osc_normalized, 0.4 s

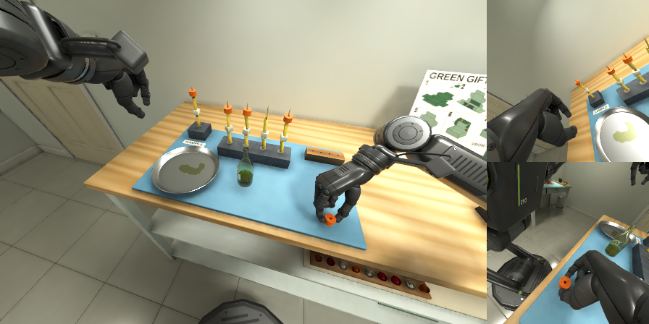R 314 -249 49, -37 5 -93, 13 99 0, 11, tips 15 29 124, 15 65 125, 6 44 70, -9 40 62, -21 39 56. L 511 148 251, 34 6 -94, -93 19 -33, 9, tips 15 -29 124, 15 -64 125, 6 -44 74, -9 -40 66, -21 -39 59. Base. Head -8 35. Camera 161 -13 408, 71 -11 -70, -14 -99 2

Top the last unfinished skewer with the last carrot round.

[-0.002, -0.001, 0.022, 0.000, 0.000, 0.000, 1.00, 0.000, 0.000, 0.000, 0.000, 0.008, 0.005, 0.000, 0.000, 0.000, -0.006, 0.006, -0.005, -0.001, 0.007, -0.005, 0.000, 0.000, 0.000, 0.000, 0.000, 0.000, 0.80, 0.000, 0.000, 0.000, 0.000, 0.000, 0.000, 0.000, 0.000, 0.000, 0.000, 0.000, 0.000, 0.000, 0.000, 0.000, 0.000, 0.000, 0.000, 0.000, 0.000]
